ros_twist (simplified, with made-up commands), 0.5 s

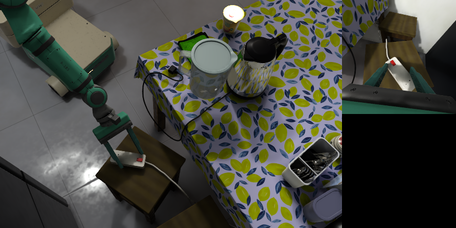R 732 -331 507, 65 -17 -74, -25 -97 0, 78. Camera 1053 -529 1622, -26 35 -90, 78 63 2

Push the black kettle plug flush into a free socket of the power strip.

twist: {linear: {x: 0.017, y: 0.012, z: 0.000}, angular: {x: 0.01, y: 0.01, z: -0.58}}
gripper: {position: 0.077}
